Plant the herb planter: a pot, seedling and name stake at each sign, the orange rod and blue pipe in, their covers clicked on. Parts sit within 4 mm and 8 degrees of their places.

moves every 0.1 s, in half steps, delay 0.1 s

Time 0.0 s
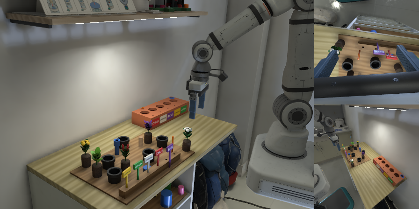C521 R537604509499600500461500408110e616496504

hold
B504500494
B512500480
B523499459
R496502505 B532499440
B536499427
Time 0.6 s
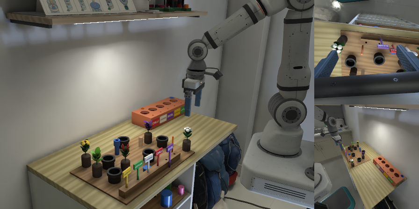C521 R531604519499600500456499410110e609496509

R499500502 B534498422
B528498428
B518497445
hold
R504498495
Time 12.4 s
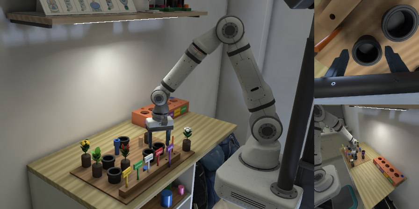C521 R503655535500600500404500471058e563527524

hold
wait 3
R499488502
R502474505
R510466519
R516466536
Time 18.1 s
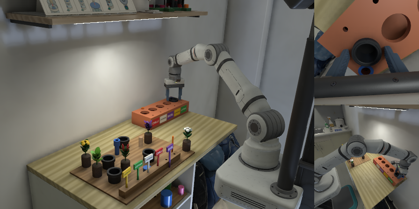C521 R523645667501600501404501472065e567561589

R476470452500500500504
R464474428
R456478410
R451484399
R449488399
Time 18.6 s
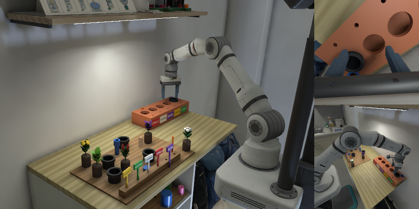C521 R515638651501600501404501472069e564550576

R449490399
R447492398
R447494398
R449496399
R449496399497500501500
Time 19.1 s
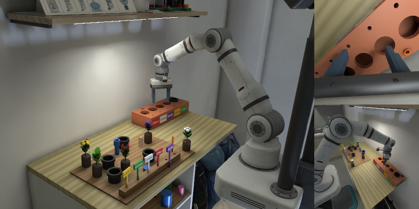C521 R501637624501600501404501472069e560541562

R449496399
R447498398
R447500398
R449502399
R449502401499500502500
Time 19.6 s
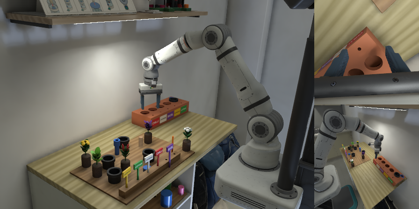C521 R488637597500600500404501472069e556537549

R449504399
R447504398
R447506398
R449510399
R449516401
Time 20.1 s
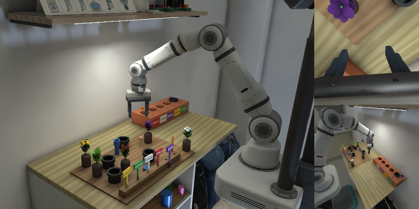C521 R475638571500600500404500472069e550537538

R450520403
R456526414
R467530431
R479530455499500502500
R488528476
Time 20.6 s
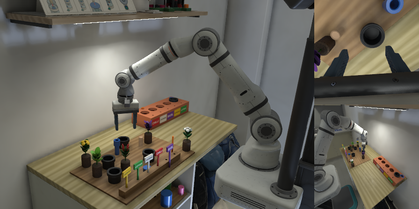C521 R464644549500600500404500472069e542542530

R495516492
R499506497
hold
hold
R502516501
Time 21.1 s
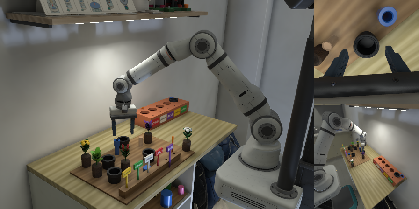C521 R462647547499600500404499472069e541543530

R502532501
R500538500
R500530500
R501516498
R503506499
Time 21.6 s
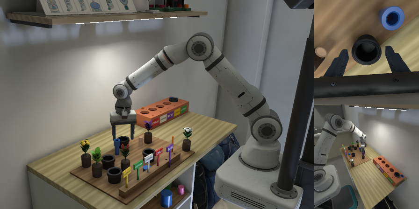C521 R463655547499600500404499472069e538545531

hold
R500500500500500500482
hold
hold
R500498500
hold
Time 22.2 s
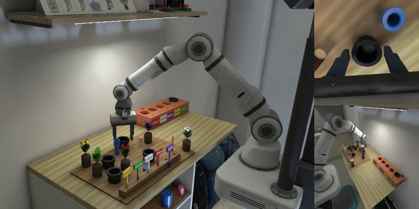C521 R463655547499600500404499472056e538545531

hold
hold
R500500500500500500496
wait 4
R503484503
R505470508
R511460521
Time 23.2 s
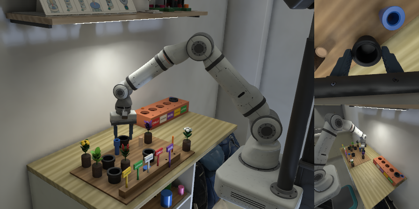C521 R463652548499600500404499472055e540544531

R519458540500502500500
R529458563500506500500
R539460582500506500500
R545466593500506500500
R546472597500506500500
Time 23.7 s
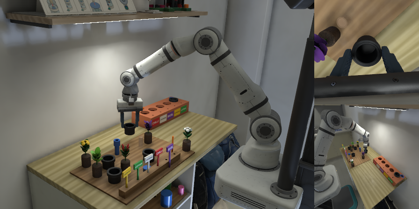C521 R471642565499600499403499476055e548539537

R548476598501508498500
R547478600501508498500
R547480600500508500500
R547482600500506500500
R548486598503506499500
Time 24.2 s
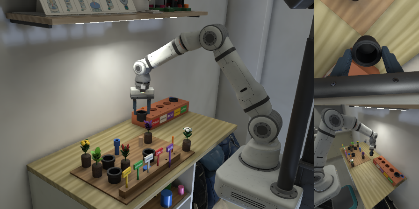C521 R483636591499600499402499482055e555538548

R548488598503508499500
R547488600500508500500
R549488601500506500500
R547490600500506500500
R547490600502508501500
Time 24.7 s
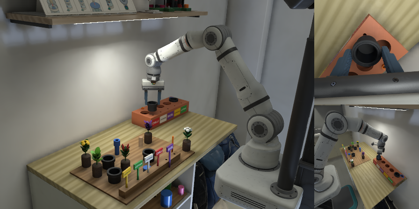C521 R494634614499600499401499488055e559539557

R549492601503508499500
R549494601501508498500
R547498600500508500500
R548502598500506500500
R543508588502506501500
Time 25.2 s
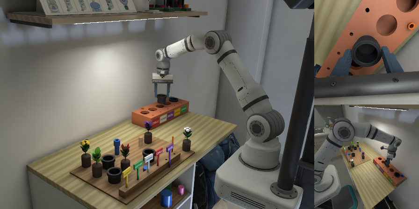C521 R508632643499600499400499495055e563548573

R536514574502506501500
R523518550
R514520529
R505514510
hold
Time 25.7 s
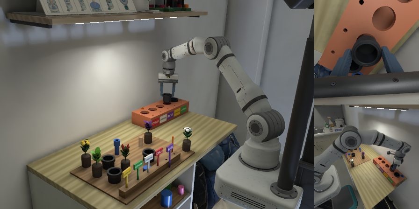C521 R514636655499600500400499498055e564554580

hold
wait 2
R500508500
R502516501
R502520501
R500518500
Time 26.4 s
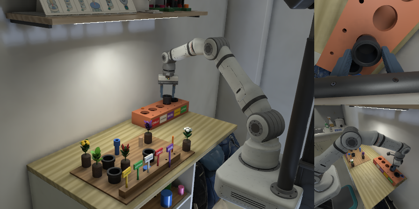C521 R514639655499600500400499498055e564555581

R501522498
R501528498501500498500
R500530500
R500526500500500500511
R500516500
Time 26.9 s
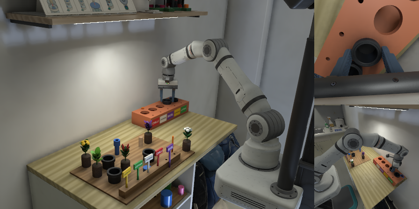C521 R514646655500600500400500498055e563557582

hold
R500500500
hold
hold
R500486496
R500470489
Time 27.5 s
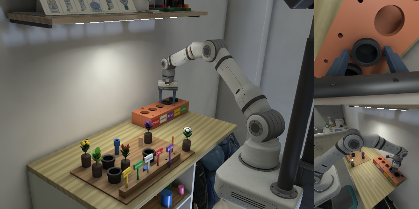C521 R514647655500600500400500498066e563557583

R496462473
R492462454500500500504
R487464428
R486466409
R485470395
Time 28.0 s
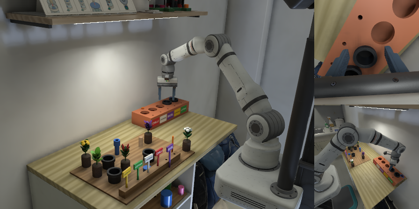C521 R512639646500600500400500498070e564549575

R484476393
R483482390
R483484390
R483486388
R481488390
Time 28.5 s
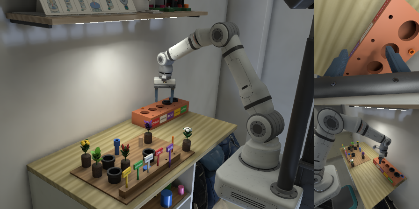C521 R508633618500600501400500498070e567535557

R481490388
R483492390
R483494390
R483494390
R481496388
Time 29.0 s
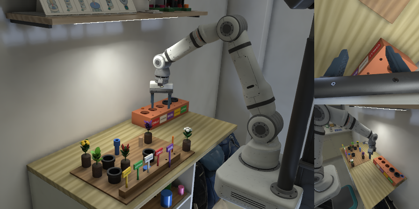C521 R503631586500600501400500498070e570527539

R483498388
R483500388
R483502390
R483504390
R483508390
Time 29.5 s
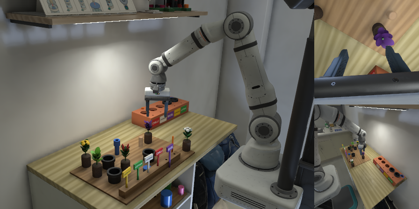C521 R498631557500600501400500498070e572524528

R483516390
R482522392
R483532401
R487538413
R489546434
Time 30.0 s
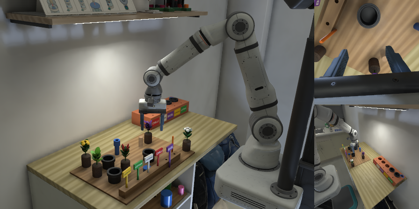C521 R494637529500600500400500498070e568524519

R493548452
R498544473
R498534489
R499518497
R500506500
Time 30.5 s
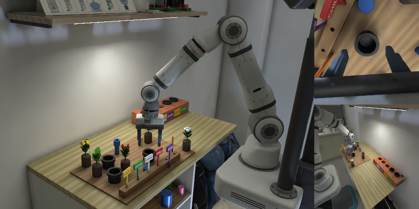C521 R493647520500600500400500498070e562527517

hold
hold
R500516500
R500532500499500502500
R500538500
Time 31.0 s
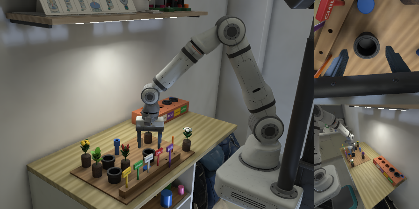C521 R493651520499600500400499498070e560528518

R502532501
R502518501
hold
hold
R500500500500500500481
hold
